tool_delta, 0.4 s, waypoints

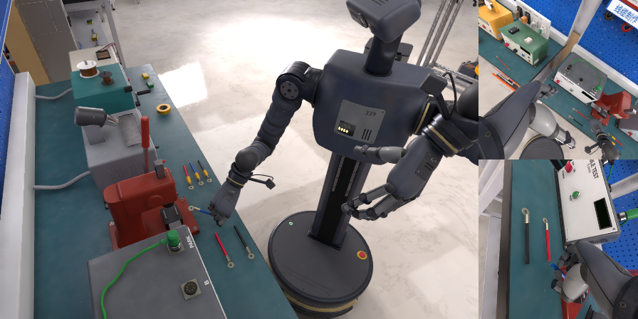R -68 847 624, -39 92 10, -27 -1 -96, 0, tips 17 35 106, 19 55 108, 7 45 63, -10 43 56, -22 42 51. L 211 415 395, -56 66 50, 29 -41 86, 96, tips 15 12 123, 21 -106 124, 4 -106 125, -13 -107 122, -28 -104 102. Camera 893, 0 68 73, 100 0 0

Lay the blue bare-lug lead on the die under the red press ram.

R474526500513500542500t501505498i501495497m500500500r500500500l500500500 L500500500
